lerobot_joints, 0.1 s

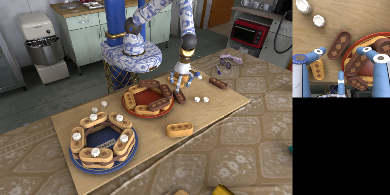R joints -44 46 -53 108 41 51 85, 494 17 99, -4 -7 -100, -41 -91 8, 86, tips 0 -51 147, 44 25 146, -44 25 146. Torso joints 513. Base. Camera 1100 -638 706, -64 45 -62, 58 81 -1
{"j1.pos": -44.2, "j2.pos": 45.6, "j3.pos": -53.0, "j4.pos": 108.2, "j5.pos": 41.0, "j6.pos": 50.8, "j7.pos": 85.3, "grip.pos": 60, "thumb_x.pos": 0.0, "thumb_y.pos": -51.1, "thumb_z.pos": 147.0, "index_x.pos": 44.2, "index_y.pos": 25.2, "index_z.pos": 146.4, "middle_x.pos": -43.6, "middle_y.pos": 25.2, "middle_z.pos": 146.5, "t1.pos": 512.6, "forward.pos": 0.0, "left.pos": 0.0, "turn_left.pos": 0.0}

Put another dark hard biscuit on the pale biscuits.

{"j1.pos": -43.9, "j2.pos": 45.9, "j3.pos": -52.5, "j4.pos": 108.3, "j5.pos": 41.4, "j6.pos": 50.3, "j7.pos": 85.1, "grip.pos": 60, "thumb_x.pos": 0.0, "thumb_y.pos": -50.9, "thumb_z.pos": 147.0, "index_x.pos": 44.7, "index_y.pos": 25.5, "index_z.pos": 146.5, "middle_x.pos": -43.8, "middle_y.pos": 25.5, "middle_z.pos": 146.5, "t1.pos": 512.5, "forward.pos": 0.1, "left.pos": 0.0, "turn_left.pos": 0.0}
